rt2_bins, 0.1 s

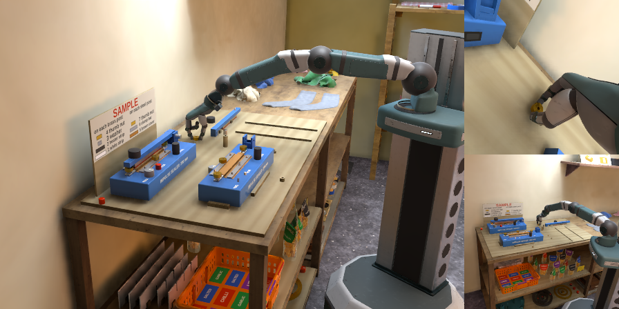R 550 -621 27, 0 0 -100, 60 -80 0, 9, tips 15 30 124, 16 62 125, 7 44 66. Base. Camera 1691 869 701, -62 -69 -37, -75 66 1

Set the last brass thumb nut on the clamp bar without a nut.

0 132 138 131 127 128 131 255 128 128 128 128 128 128 128 128 127 128 128 128
